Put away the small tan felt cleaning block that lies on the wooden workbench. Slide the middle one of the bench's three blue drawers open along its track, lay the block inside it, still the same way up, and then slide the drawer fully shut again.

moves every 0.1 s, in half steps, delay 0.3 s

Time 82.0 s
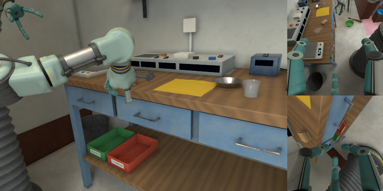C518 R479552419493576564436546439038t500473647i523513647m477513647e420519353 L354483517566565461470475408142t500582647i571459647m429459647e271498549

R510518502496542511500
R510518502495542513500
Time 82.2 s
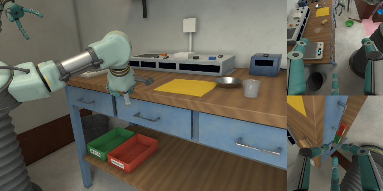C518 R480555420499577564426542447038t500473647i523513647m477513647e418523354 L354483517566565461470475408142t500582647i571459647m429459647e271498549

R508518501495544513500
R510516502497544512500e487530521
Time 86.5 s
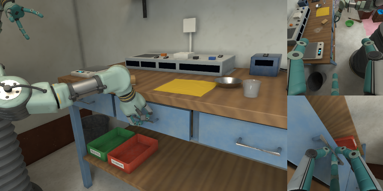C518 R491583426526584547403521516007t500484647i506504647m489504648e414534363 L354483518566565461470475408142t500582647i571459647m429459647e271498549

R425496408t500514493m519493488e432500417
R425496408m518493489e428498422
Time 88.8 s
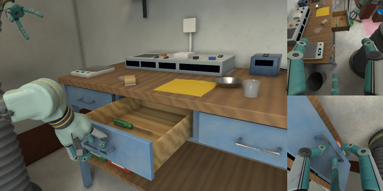C518 R456578380526584547403520516045t500469647i526515646m474515647e376530324 L354483517566565461470475408142t500582647i571459647m429459647e271498549

R434404562504508506500
R444408575504508506500t500498500
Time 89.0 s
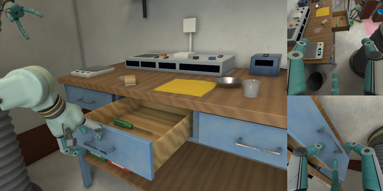C518 R450568380526584547404519518071t500456647i537522647m463522647e373527321 L354483517566565461470475408142t500582647i571459647m429459647e271498549

R468418591506508507500
R493430603506508507500e592496533
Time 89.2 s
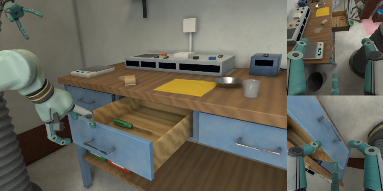C518 R444559385526584547404518521082t500451647i542524646m458525647e372525319 L354483517566565461470475408142t500582647i571459647m429459647e271498549

R521446610506510507500
R541460613504508506500
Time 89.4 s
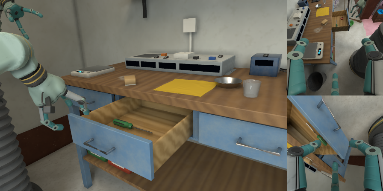C518 R440552393526584547404516524083t500450647i543525646m457525647e376524320 L354483517566565461470475408142t500582647i571459647m429459647e271498549

R554468612505508504500
R558472614505508504500
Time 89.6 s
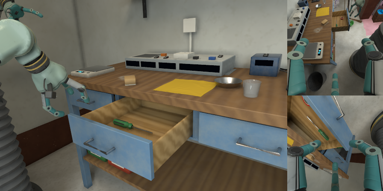C518 R442546404525584548405513527083t500450647i543525646m457525647e387524324 L354483517566565461470475408142t500582647i571459647m429459647e271498549

R558474614505508504500
R556474613505508504500
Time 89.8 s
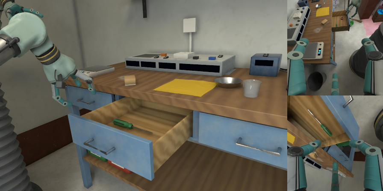C518 R447544415525584548405511530083t500450647i543525646m457525647e399521330 L354483517566565461470475408142t500582647i571459647m429459647e271498549

R555474606505508504500e591454579
R552476596e578450574
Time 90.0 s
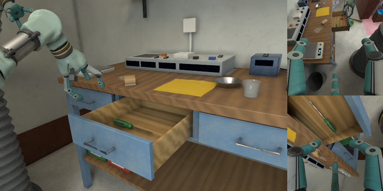C518 R452542425525584549406509533083t500450647i543525646m457525647e409518338 L354483517565565461470475408142t500582647i571459647m429459647e271498549

R550478591506506502500e564468582
R549478593506508502500e552496596
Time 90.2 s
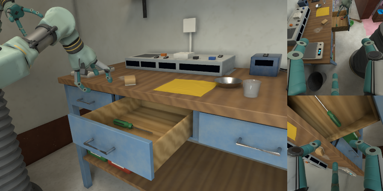C518 R457540436525584549407507535083t500450647i543525646m457525647e418513345 L354483517566565461471475408142t500582647i571459647m429459647e271498549

R549478597505508504500e546510611
R553478605500506506500e546506628
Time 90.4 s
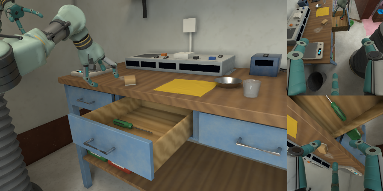C518 R462538444525584549407506537083t500450647i543525646m457525647e425509352 L354483517566565461470475408142t500582647i571459647m429459647e271498549

R555480606493504508500
R550484600481502510500
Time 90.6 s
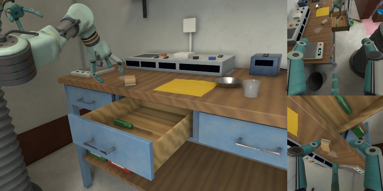C518 R467536453525583549408504540083t500450647i543525646m457525647e429510362 L354483517566565461470475408142t500582647i571459647m429459647e271498549

R545488587471500512500e536446648
R531492562470500510500e527436621
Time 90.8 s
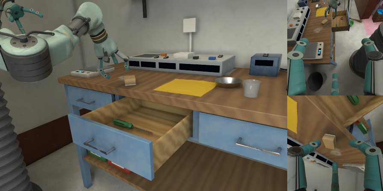C518 R473535463523585547409502542083t500450647i543525646m457525647e433509374 L354483517566565461471475408142t500582647i571459647m429459647e271498549

R519492538475500507500e515446586
R509494516486500503500e509464549
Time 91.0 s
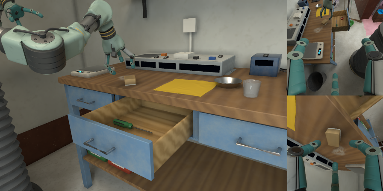C518 R476534469521588542409502541083t500450647i543525646m457525647e435508381 L354483517566565461471475408142t500582647i571459647m429459647e271498549

R504494506e503484525
Re501494509
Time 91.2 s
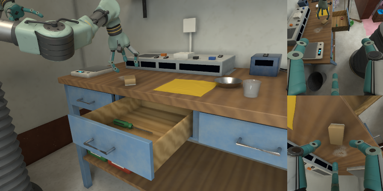C518 R480534475517593531409503541083t500450647i543525646m457525647e439499396 L354483518566565461470475408142t500582647i571459647m429459647e271498549

hold
hold
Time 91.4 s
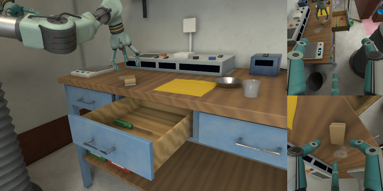C518 R480534476516594529409503541083t500450647i543525646m457525647e439498398 L354483517566565461470475408142t500582647i571459647m429459647e271498549

R498510499e499500502
R499526497e499504497
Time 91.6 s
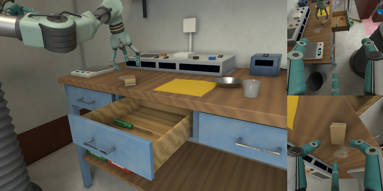C518 R480534476516594529409503541083t500450647i543525646m457525647e439497399 L354483517566565461470475408142t500582647i571459647m429459647e271498549

R500546496500502500500e497514497
R500556496
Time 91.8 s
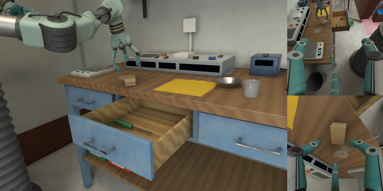C518 R480534476517594529409503541083t500450647i543525646m457525647e439497398 L354483517566565461470475408142t500582647i571459647m429459647e271498549

R499552497
R498542499t500504500i496498500m504498500
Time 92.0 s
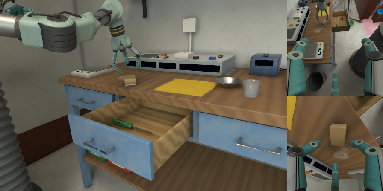C518 R481538476517594529409504541083t500450647i543525646m457525647e439498397 L354483517566565461470475408142t500582647i571459647m429459647e271498549

R498532499501500498500t500512500i490494500m510494500
R498524499t500512500i490494500m510494500
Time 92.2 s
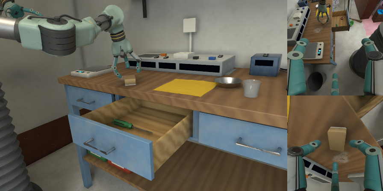C518 R481543476517594529409503542083t500450647i543525646m457525647e439499397 L354483517566565461470475408142t500582647i571459647m429459647e271498549

R496514499t500512500i490494500m510494500
Rt500511500i490494500m510494500
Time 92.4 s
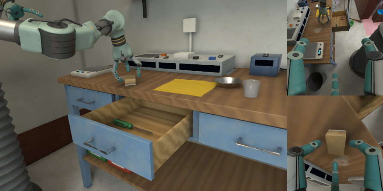C518 R481547476517594529409503542080t500452647i541524646m458524647e438501397 L354483517566565461470475408142t500582647i571459647m429459647e271498549

Rt500503499i496498499m504497499
Rt500506498i492495498m507496498
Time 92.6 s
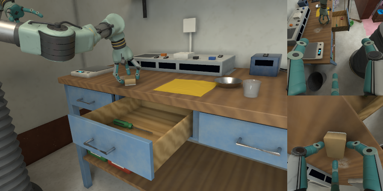C518 R481550476517594529409504542061t500462647i533519646m466520647e437503397 L354483517566565461470475408142t500582647i571459647m429459647e271498549

Rt500509497i488492496m511494496
R498498499i489492496
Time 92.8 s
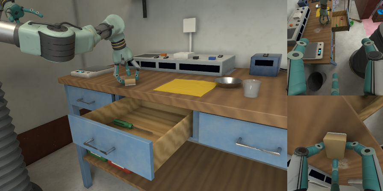C518 R481550476517594529409504542056t500464647i532519647m469518647e437503397 L354483517566565461470475408142t500582647i571459647m429459647e271498549

Rm510495497
R498488499i490491497m508497498
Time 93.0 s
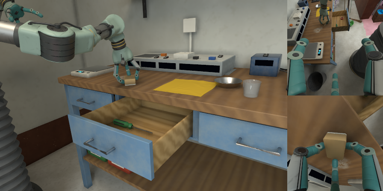C518 R481550476517594529409504542056t500464646i531519646m470517646e437503397 L354483517566565461470475408142t500582647i571459647m429459647e271498549

R498468499i491491497
R497442490t500509497m507497498
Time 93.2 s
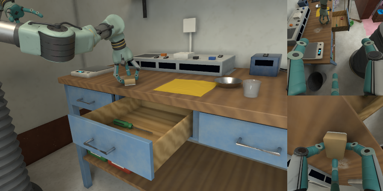C518 R481550476517594529409504542053t500465646i530519646m471516646e437503397 L354483517566565461470475408142t500582647i571459647m429459647e271498549

R498416473i492490496m501499499
R496416457
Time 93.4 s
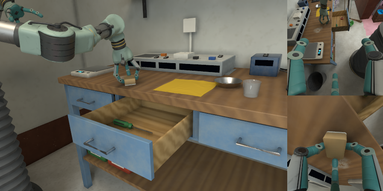C518 R481548476517594529409504542050t500465646i529519646m475515645e438502397 L354483517566565461470475408142t500582647i571459647m429459647e271498549

R495434453i492489497m500499500
R496464462
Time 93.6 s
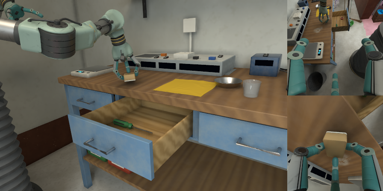C518 R481541474517594529409504542049t500465646i529519646m476515645e439499395 L354483517566565461470475408142t500582647i571459647m429459647e271498549

R497484480i493488497
hold
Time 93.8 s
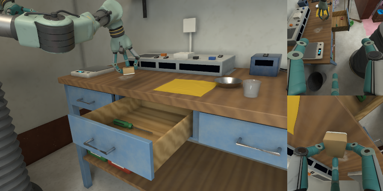C518 R481535470518594529409504542050t500465646i529519646m476514644e440495391 L354483517566565461470475408142t500582647i571459647m429459647e271498549

Ri493487496
hold
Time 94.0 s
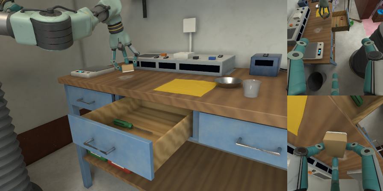C518 R481533467517594529409504542050t500465646i530519646m476514644e440494389 L354483517566565461470475408142t500582647i571459647m429459647e271498549

Ri492489497m504498499
R497494486500498500500
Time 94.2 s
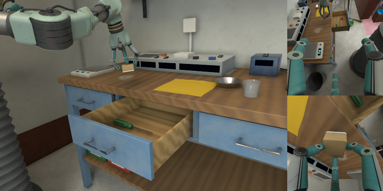C518 R481533467517594529409504542050t500465646i530518646m476514644e440494389 L354483517566565461470475408142t500582647i571459647m429459647e271498549

R496494466501494503500i492489497m502499500
R498494435503488503500
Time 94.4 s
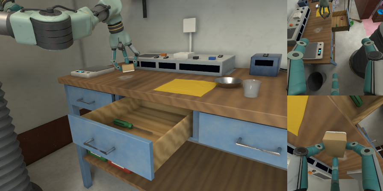C518 R481533467517594529409504542049t500465646i531518646m476514644e440494389 L354483517566565461470475408142t500582647i571459647m429459647e271498549

R497496404504482506500
R498494381504478506500
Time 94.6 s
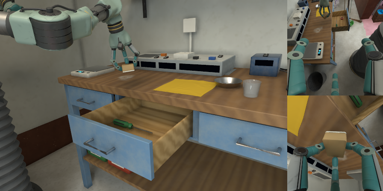C518 R481533465516594529409503540049t500465646i531518646m477514645e440494386 L354483517566565461470475408142t500582647i571459647m429459647e271498549

R498494370506476507500
R496498369506474507500
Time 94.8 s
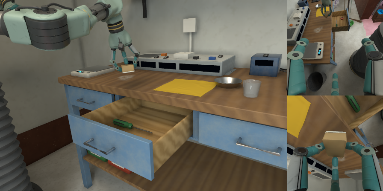C518 R481533457513594531407501536049t500465646i531518646m477514645e439493378 L354483517566565461470475408142t500582647i571459647m429459647e271498549

R496508371506474507500
R496530380503476508500
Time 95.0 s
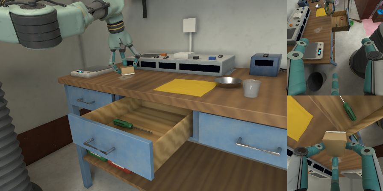C518 R481532445509594534404499528049t500465646i531518646m477514645e437491368 L354483517566565461470475408142t500582647i571459647m429459647e271498549

R499560396504478506500
R499590422504480506500
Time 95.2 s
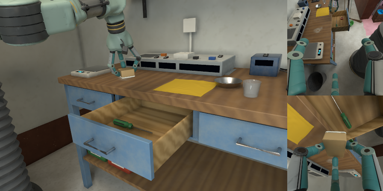C518 R480533433504593536402496520049t500465646i531518646m477514645e433488358 L354483517566565461470475408142t500582647i571459647m429459647e271498549

R499610450502486505500
R498620473501490503500
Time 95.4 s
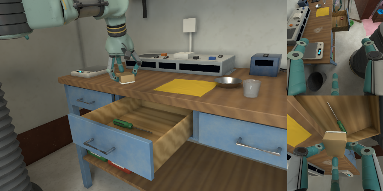C518 R480538423499593537401494513049t500465646i531518646m477514645e431485351 L354483517566565461470475408142t500582647i571459647m429459647e271498549

R497626486501492503500
R497624490502494501500
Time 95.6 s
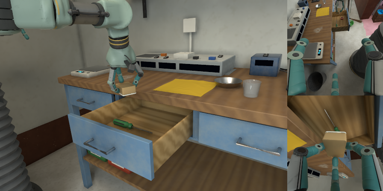C518 R481548417495592538401492507049t500465646i531518646m477514645e430485349 L354483517566565461470475408142t500582647i571459647m429459647e271498549

R497620492500496500500
R498602495
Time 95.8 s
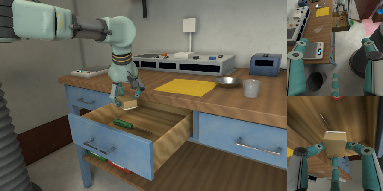C518 R481560416493592539400491504049t500465646i531518646m477514645e430490351 L354483517566565461470475408142t500582647i571459647m429459647e271498549

R496576499i491489496m501498499
R498550499
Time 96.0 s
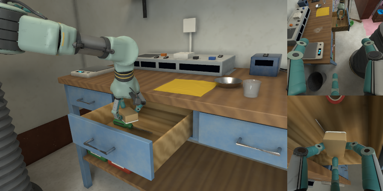C518 R481572415492592539400491503049t500465646i531518646m477514645e430496353 L354483517566565461470475408142t500582647i571459647m429459647e271498549

R497532501
R496520499t500505499i495495498m501499499
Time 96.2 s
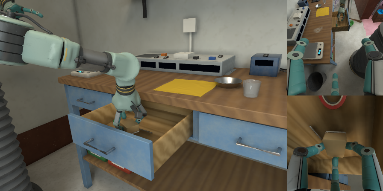C518 R481581415492592539400490502049t500465646i531518646m477514645e430501356 L354483517566565461470475408142t500582647i571459647m429459647e271498549

R496510499t500501500i500500501m500501500
R498504499t500499500i501501500m499501500
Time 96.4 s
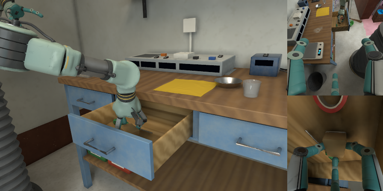C518 R481584415492592539400491502049t500465646i531518646m476513645e430503357 L354483517566565461470475408142t500582647i571459647m429459647e271498549

Rt500497500i503501500m497502501
Rt500496500i504501500m496502501
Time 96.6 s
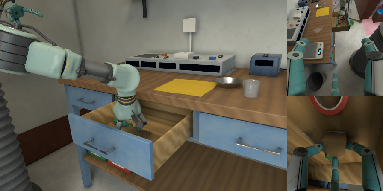C518 R480586415492592539400491502050t500464646i532518646m476514644e429504357 L354483517566565461470475408142t500582647i571459647m429459647e271498549

Rt500492500i507503500m488507501
Rt500494500i505503500m485508501
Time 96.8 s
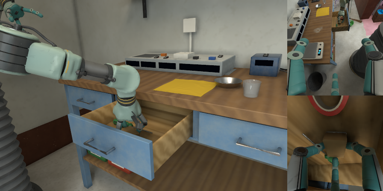C518 R481586415493592539400491503052t500463646i533520646m476514644e429504358 L354483517566565461470475408142t500582647i571459647m429459647e271498549

Ri503502500m488507501
Rm494503501
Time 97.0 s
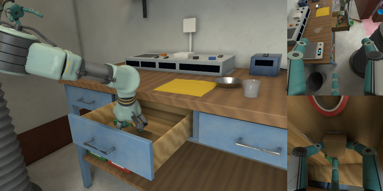C518 R481586415493592539400491502059t500460646i535520647m472516645e429504358 L354483517566565461470475408142t500582647i571459647m429459647e271498549

R496484499m499501501
R496466499
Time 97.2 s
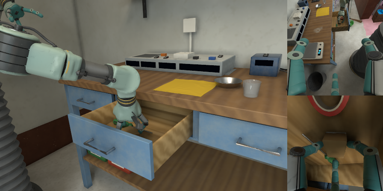C518 R481586415493592539400491502071t500456646i538522646m463521646e429505358 L354483517566565461470475408142t500582647i571459647m429459647e271498549

R496436499
R496408500
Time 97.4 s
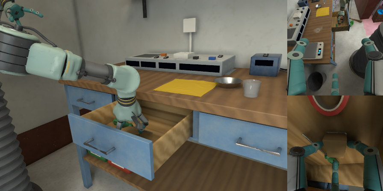C518 R481586415493592539400491502073t500456646i538522647m461522646e429504358 L354483517566565461470475408142t500582647i571459647m429459647e271498549

R495386496
R492376493
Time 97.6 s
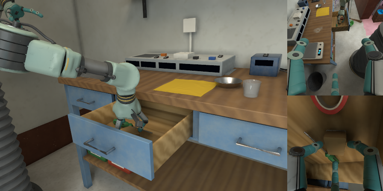C518 R481583415493592538400491503072t500456646i538522647m462522647e430503357 L354483517566565461470475408142t500582647i571459647m429459647e271498549

R480386475503500499500t500508501i493496500m507495500
R462406450503502497500t500512501i490494500m510494500
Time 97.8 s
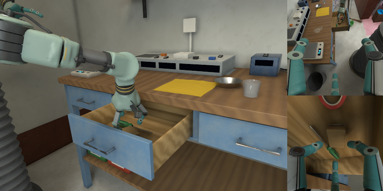C518 R480571415493592538400491503072t500456646i538522647m462522647e430495353 L354483517566565461470475408142t500582647i571459647m429459647e271498549

R442436425501504496500t500512500i490494500m510494500
R431464410501506496500t500503499i496498499m504498499
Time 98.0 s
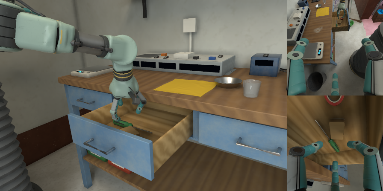C518 R479560414493592539400492503070t500457646i538522647m463522647e429488349 L354483517566565461470475408142t500582647i571459647m429459647e271498549

R425484403502506494500t500506498i492495498m509495498
R422496398502506494500t500501500i499499500m502499500
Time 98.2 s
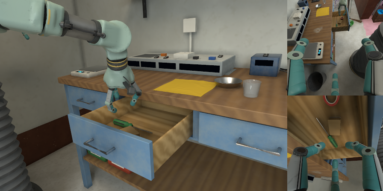C518 R476555409495592539400493503057t500465647i532518647m468518647e427483345 L354483517566565461470475408142t500582647i571459647m429459647e271498549

R422498398502506494500t500505499i495497499m506497499
R425502397502508494500t500500501i500501501m499501501
